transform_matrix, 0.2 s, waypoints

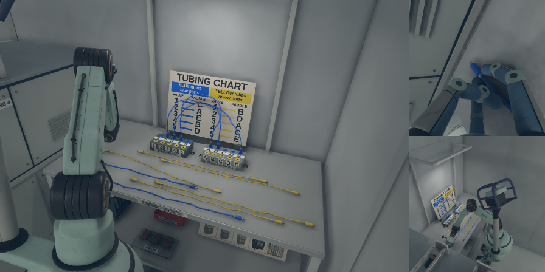R 381 387 19, 5 77 -64, -4 -64 -77, 25, tips 0 28 102, 14 8 147, -15 8 147. Base. Camera -447 -423 712, 84 22 -49, 28 -96 4
matrix: 0.998 -0.040 0.050 0.381 -0.064 -0.641 0.765 0.387 0.002 -0.767 -0.642 0.019; gripper: 0.025; thumb: 0.000 0.028 0.102; index: 0.014 0.008 0.147; middle: -0.015 0.008 0.147
base: 0.000 0.000 0.000

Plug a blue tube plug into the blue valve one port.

matrix: 0.998 -0.039 0.050 0.381 -0.064 -0.641 0.765 0.387 0.002 -0.767 -0.642 0.019; gripper: 0.004; index: 0.008 0.005 0.147; middle: -0.006 0.005 0.147
